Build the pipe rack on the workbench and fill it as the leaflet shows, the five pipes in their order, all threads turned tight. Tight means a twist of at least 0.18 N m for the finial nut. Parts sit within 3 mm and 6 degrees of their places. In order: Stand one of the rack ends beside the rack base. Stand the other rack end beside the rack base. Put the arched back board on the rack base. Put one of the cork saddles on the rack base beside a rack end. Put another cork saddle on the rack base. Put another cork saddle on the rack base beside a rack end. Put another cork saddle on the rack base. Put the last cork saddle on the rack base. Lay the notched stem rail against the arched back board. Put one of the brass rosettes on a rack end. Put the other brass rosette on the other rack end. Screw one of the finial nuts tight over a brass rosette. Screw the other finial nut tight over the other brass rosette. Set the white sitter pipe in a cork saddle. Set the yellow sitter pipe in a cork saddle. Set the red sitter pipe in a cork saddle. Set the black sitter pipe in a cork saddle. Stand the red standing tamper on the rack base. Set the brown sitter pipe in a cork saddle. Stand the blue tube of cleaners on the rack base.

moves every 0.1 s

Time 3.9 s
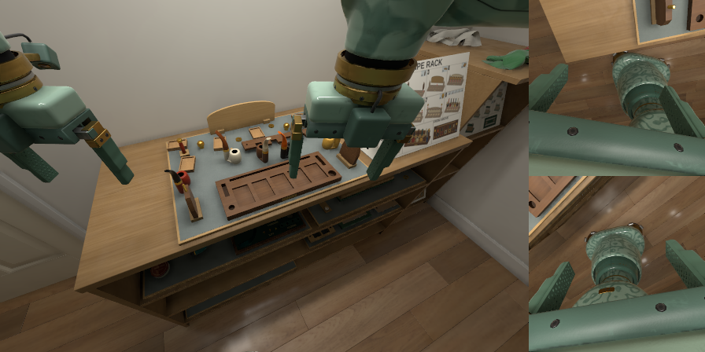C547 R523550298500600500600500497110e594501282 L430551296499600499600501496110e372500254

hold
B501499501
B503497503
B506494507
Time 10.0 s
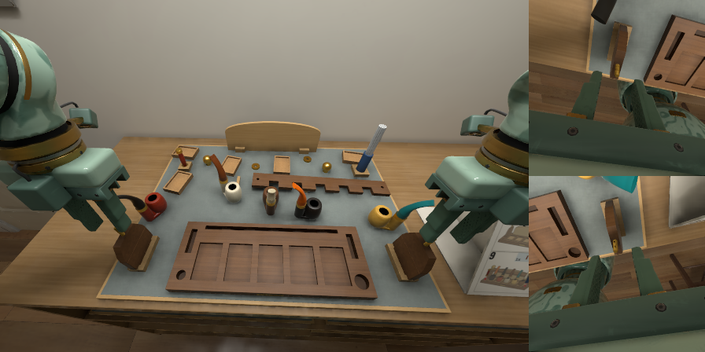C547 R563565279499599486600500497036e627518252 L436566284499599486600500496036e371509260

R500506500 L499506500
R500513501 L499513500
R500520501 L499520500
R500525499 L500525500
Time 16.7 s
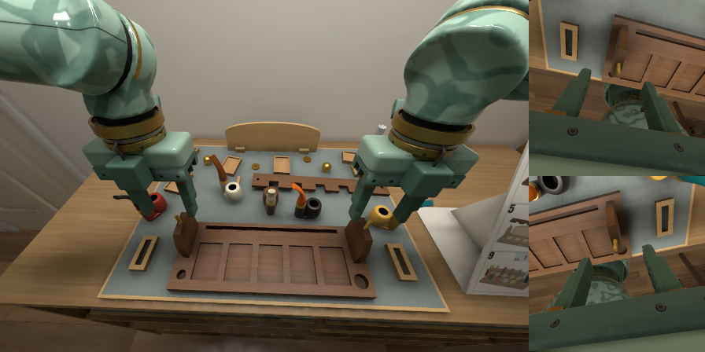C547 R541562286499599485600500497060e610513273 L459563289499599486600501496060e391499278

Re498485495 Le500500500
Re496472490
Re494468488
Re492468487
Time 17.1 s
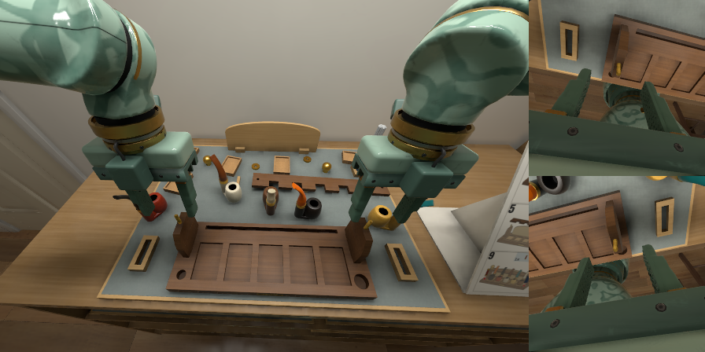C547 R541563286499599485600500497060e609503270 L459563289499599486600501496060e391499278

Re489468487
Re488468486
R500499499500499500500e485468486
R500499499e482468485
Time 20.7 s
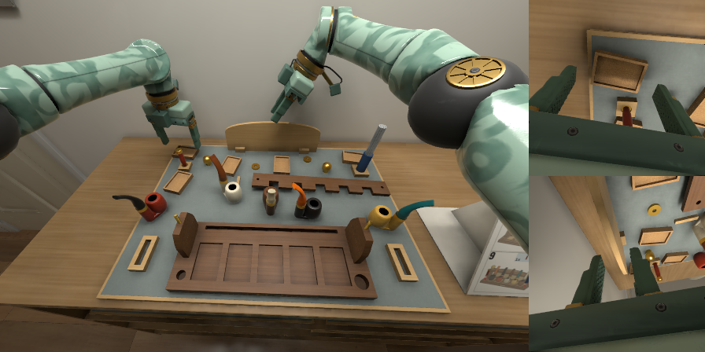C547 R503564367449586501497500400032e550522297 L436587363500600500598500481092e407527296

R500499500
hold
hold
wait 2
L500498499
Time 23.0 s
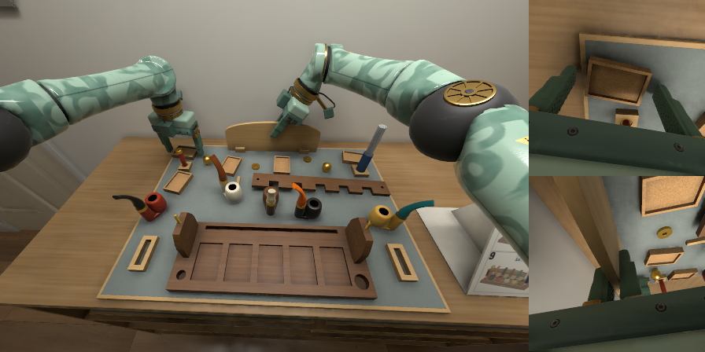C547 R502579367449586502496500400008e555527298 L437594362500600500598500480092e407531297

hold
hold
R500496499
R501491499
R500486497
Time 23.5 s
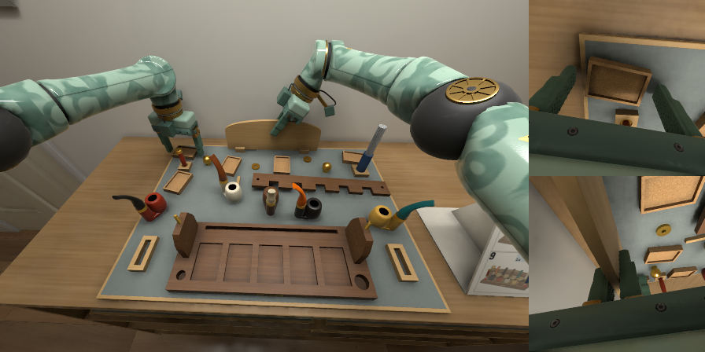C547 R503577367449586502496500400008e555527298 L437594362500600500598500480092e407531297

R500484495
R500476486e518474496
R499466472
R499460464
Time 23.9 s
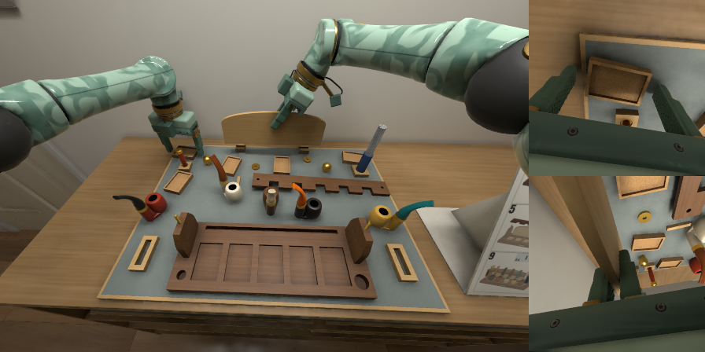C547 R502566359449586502496500400008e563516296 L437594363500600500598500481092e407531297

R499459461
R499459460
R498461460
R498467457
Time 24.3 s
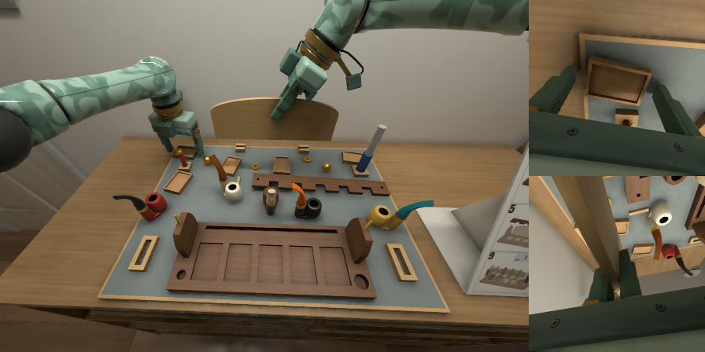C547 R502549342449586502496500400008e577500288 L437594363500600500598500480092e407531297

R498476451e523474477
R498485447e522476476
R498492445
R498496445
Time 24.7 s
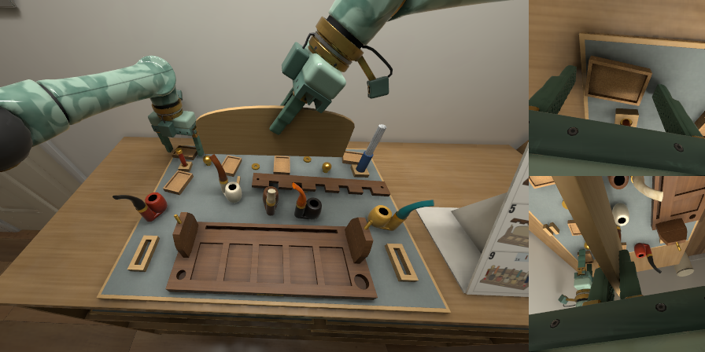C547 R501544319449586502496500400008e587490277 L437594363500600500598500480092e407531297

R498499445
R498507448
R498520454e508493488
R498534467e500497497
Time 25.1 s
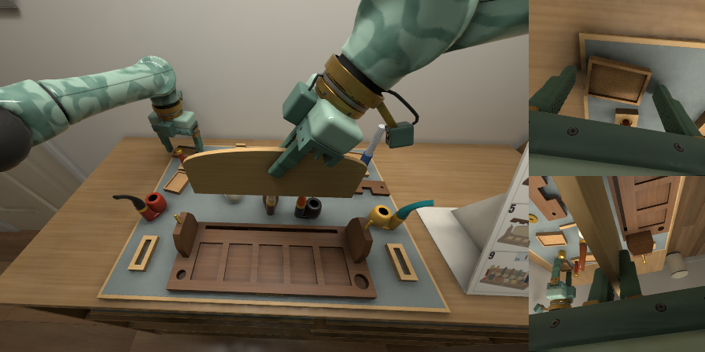C547 R500551298450586502496500400008e593485270 L437594363500600500598500480092e407531297

R499545483
R500547494
R501542498
R501528499
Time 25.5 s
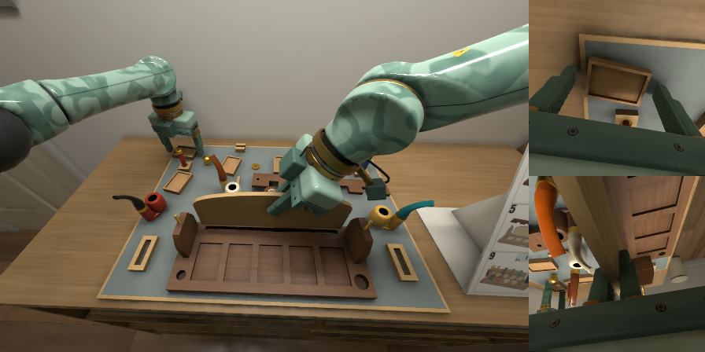C547 R500571295450586501496499400008e590489275 L437594362500600500598500480092e407531297

R500511499
hold
hold
hold
R501499501496500503500
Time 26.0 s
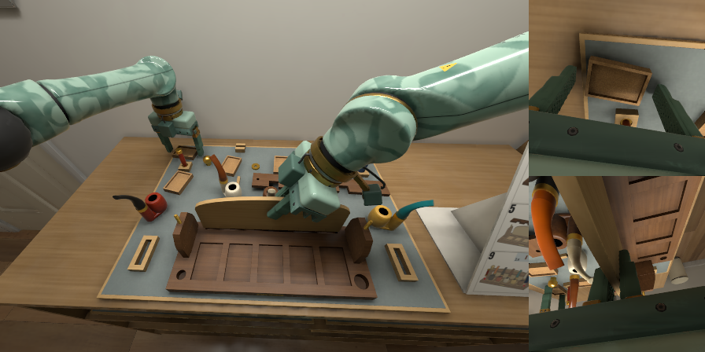C547 R500572295450586502496500400008e589490276 L437594363500600500598500481092e407531297

R501499503493500506500
R501502502495500505500
R500503501
R499502501
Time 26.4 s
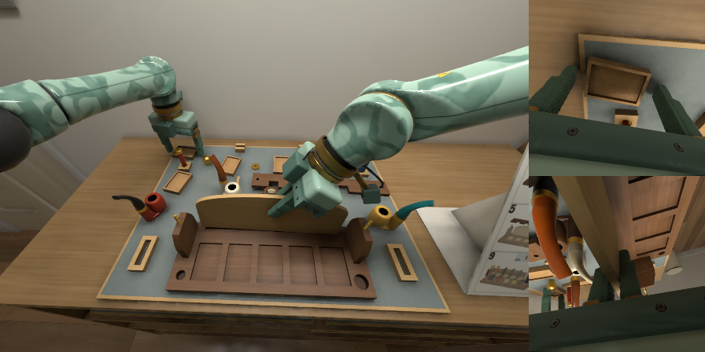C547 R500573296445583496496492400008e593496278 L437594362500600500598500480092e407531297

R500501502
R501501503
R501501502501500501500
R501501500503500501500
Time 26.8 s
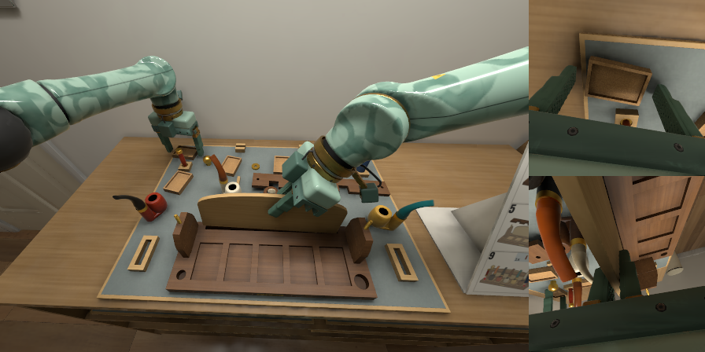C547 R501574297445583496496492400008e593497279 L437594363500600500598500481092e407531297

R502502497504500500500
R502503497504499499500
R502504497503499499500
R501504497502500499500 L500499500
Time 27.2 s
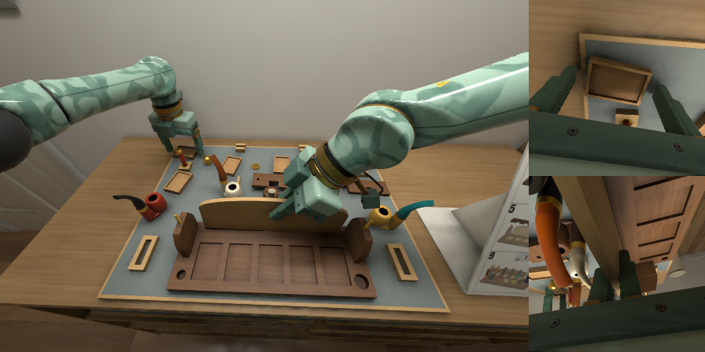C547 R501575296445584500496498400008e592495278 L437594363500600500598500481092e407531297

R500505497502500498500
R499506498501500496500
R498507499501500496500
hold
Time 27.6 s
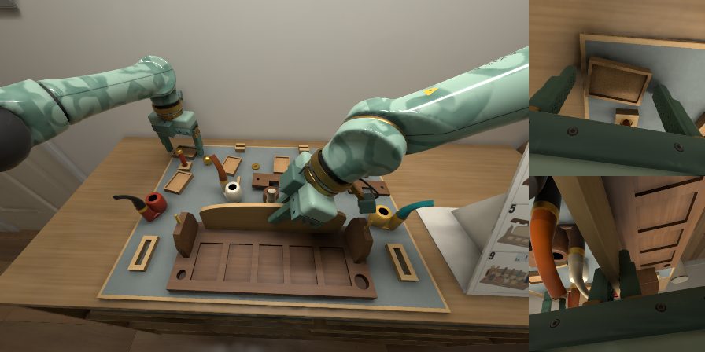C547 R501578296449586502496500400008e587492278 L437594363500600500598500480092e407531297

R499501499
R500500499
hold
R500500500499500500510 L500499499500500500494
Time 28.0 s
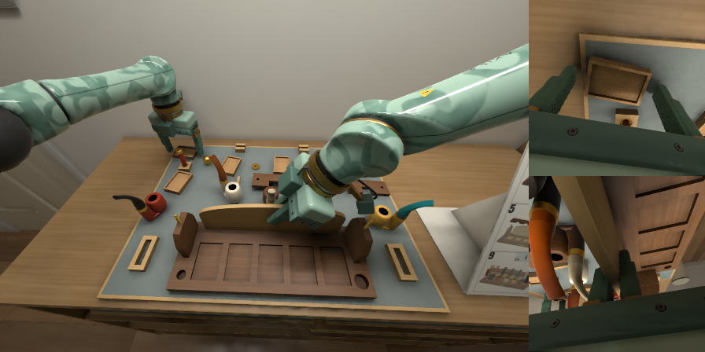C547 R500578296449586502496500400008e587492278 L437594363500600500598500480092e407531297

L500499499
hold
L500500500500500500494
hold
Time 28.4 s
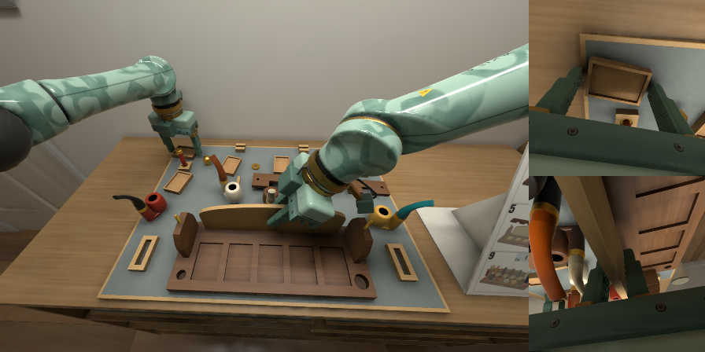C547 R500578296449586502496499400018e587492279 L437594363500600500598500481080e407531297

R500500499 L500499499500500500494
hold
L500499499500500500494
hold
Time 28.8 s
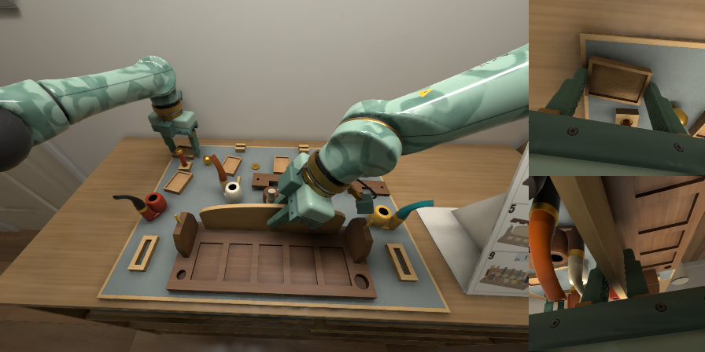C547 R500579296449586502496499400018e587492279 L437594363500600500598500480068e407531297

L500499500500500500494
hold
L500499499500500500494
R500498499 L500498499
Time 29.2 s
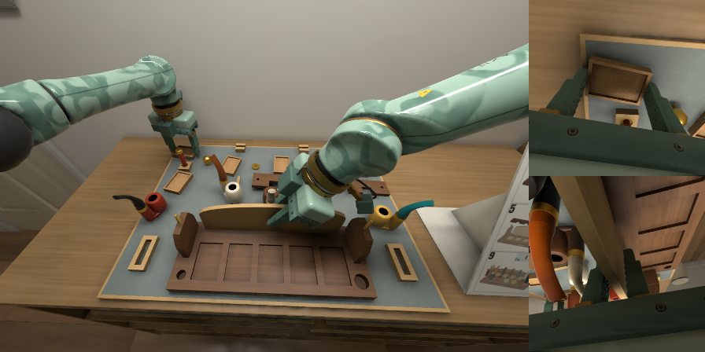C547 R500579296449586502496499400018e587492279 L437594363500600499598500481067e407531297

R500493499 L500489500500501500500
R500486499 L500477500500503500500
R500476499 L501463499500507500500
R500470499e507490488 L500451498500511500500
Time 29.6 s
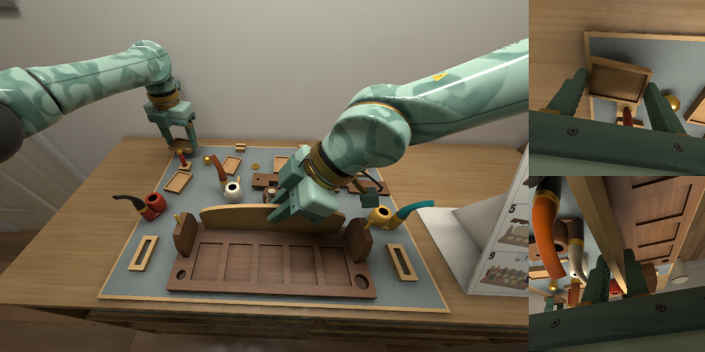C547 R500573296449586502496499400018e589491276 L437584363500600500597500475067e407527296

R500471499 L500447497500513500500
R499477499 L502449494500514500500e503473496
R500487500 L508457481500515500500
L514469465500516500500
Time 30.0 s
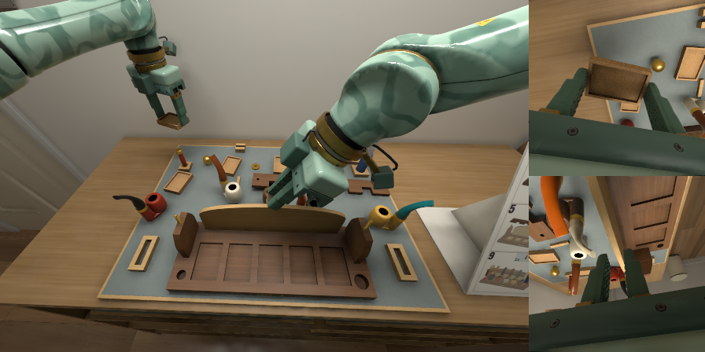C547 R500563296449586502496499400018e591488273 L438563359500600500589500455067e406516294

L517483455499517500500
L519494452499517500500
L520499450499517500500
L521500449499517500500
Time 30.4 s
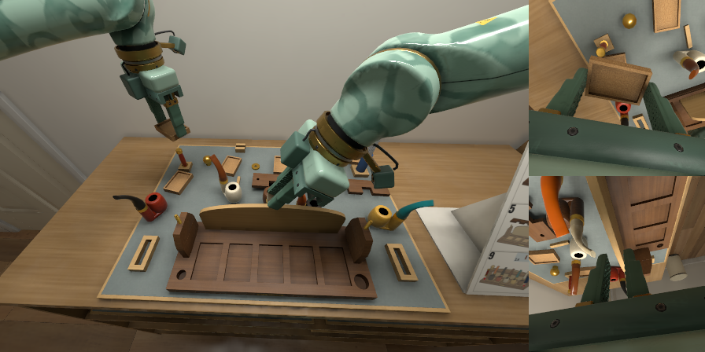C547 R500563296449586501496499400018e591488273 L445559341499600501577501436067e395512287

R500499499 L521500449499518500500
L521500449499518499500
L521500449498518499500
L521500449498518500500
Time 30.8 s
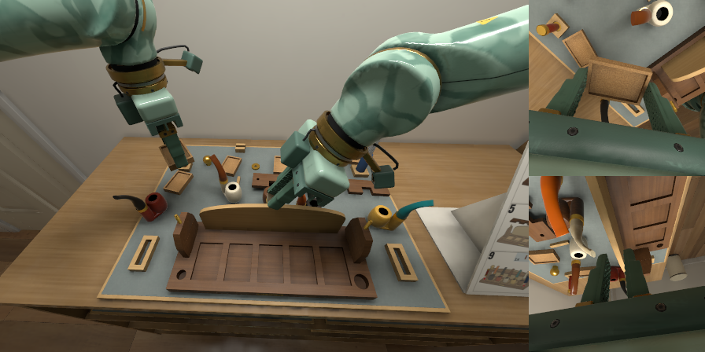C547 R500563296449586501496499400018e591488273 L454559319499600501556501417067e391510283

L520500449499517500500
L520500449499517500500
L521501449499517499500
L521505451499516499500
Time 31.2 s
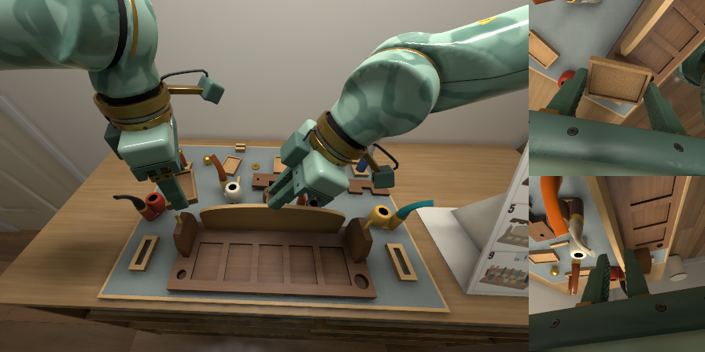C547 R500563296449586501496499400018e591488273 L463559295499600501530501405067e392507283

L519516455499516500500
L515529464499515500500
L509542479499514499500
L503549491499513499500
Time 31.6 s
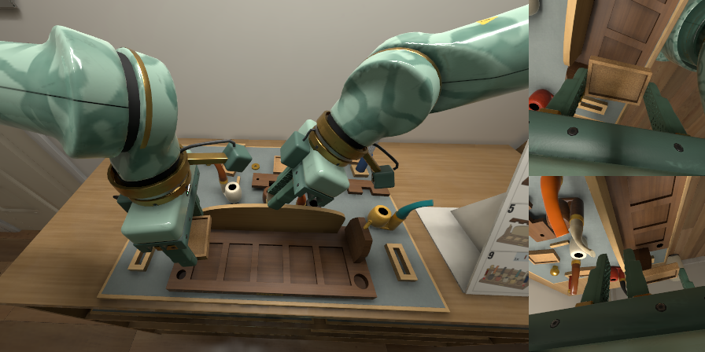C547 R500563296449586501496499400018e591488273 L469571280499600500507500400067e398513289

L500545498500510499500
L500536499500507500500e501533507
L500519499e501520504
L500505499
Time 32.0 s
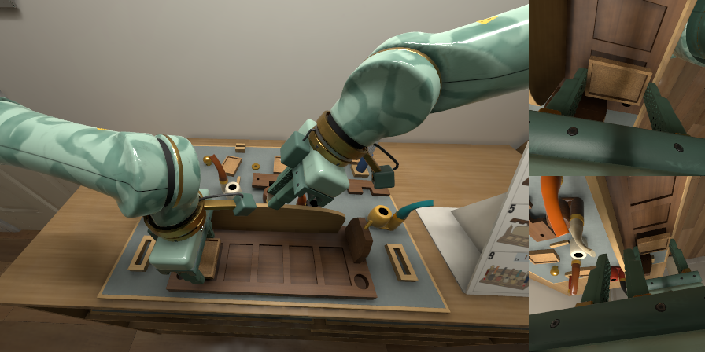C547 R500563296449586502496499400018e591488273 L469586279499600499496499400067e399526292

hold
hold
L500501500
L500503501
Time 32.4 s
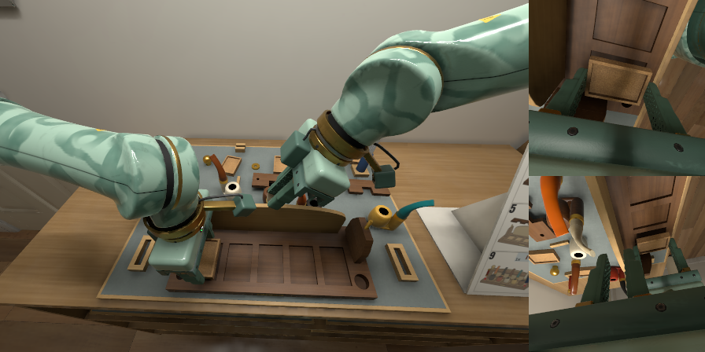C547 R500563296449586501496499400018e591488273 L469586279499600499496499400067e398526292

L501505501501500500500
L501505500
L500505500
L500506500
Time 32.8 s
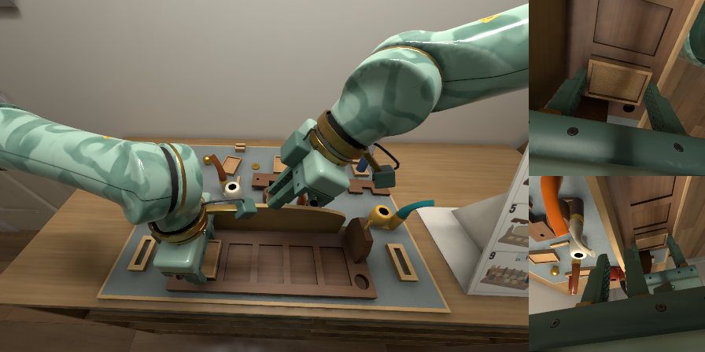C547 R500563296449586501496499400018e591488273 L469588280499600500496500400067e399528293

L500505499
L500503499
hold
hold
L500500500
